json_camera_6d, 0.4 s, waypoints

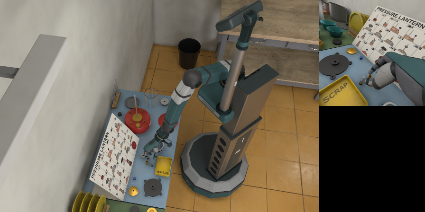R -47 314 1842, 6 82 57, -98 15 -10, 6, tips 15 32 124, 16 61 125, 6 43 75. Base. Camera 1763, 0 -58 -81
{"arm": {"position": [-0.047, 0.314, 1.842], "rotation": [0.164, 0.555, -0.816, -0.984, 0.146, -0.099], "gripper": 0.006, "thumb": [0.015, 0.032, 0.124], "index": [0.016, 0.061, 0.125], "middle": [0.006, 0.043, 0.075]}, "base": [0.000, 0.000, 0.000]}

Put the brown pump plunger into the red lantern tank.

{"arm": {"position": [-0.046, 0.333, 1.852], "rotation": [0.174, 0.553, -0.815, -0.982, 0.156, -0.105], "gripper": 0.006, "thumb": [0.015, 0.031, 0.124], "index": [0.015, 0.062, 0.125], "middle": [0.006, 0.043, 0.075]}, "base": [0.000, 0.000, 0.000]}
